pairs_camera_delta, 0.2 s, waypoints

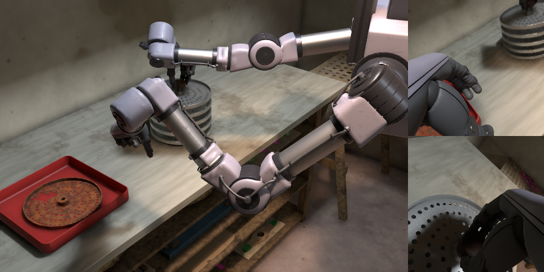R -84 -181 1574, 0 85 52, 56 -43 71, 34, tips 15 22 124, 23 71 125, 5 71 125, -12 43 56, -28 40 51. L -158 28 1207, 24 72 66, 56 45 -70, 49, tips 15 -15 124, 23 -79 125, 5 -78 125, -11 -40 66, -27 -37 59. Base. Camera 866, -1 -85 -52

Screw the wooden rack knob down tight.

R: position x=+0 y=-1 z=+0 rotation rx=+0.0 ry=-4.3 rz=-2.6 grip=-13 thumb thumb_x=-1 thumb_y=+0 thumb_z=+0 index index_x=+0 index_y=+0 index_z=-1 middle middle_x=+0 middle_y=+1 middle_z=+0 ring ring_x=+0 ring_y=+0 ring_z=+0 little little_x=+0 little_y=-1 little_z=+0 | L: position x=+0 y=+0 z=+0 grip=+1 thumb thumb_x=+0 thumb_y=+0 thumb_z=+0 index index_x=+0 index_y=+0 index_z=+0 middle middle_x=+0 middle_y=+0 middle_z=+0 ring ring_x=+0 ring_y=+0 ring_z=+0 little little_x=+0 little_y=+0 little_z=+0 | base forward=+0 left=+0 turn_left=+0.0
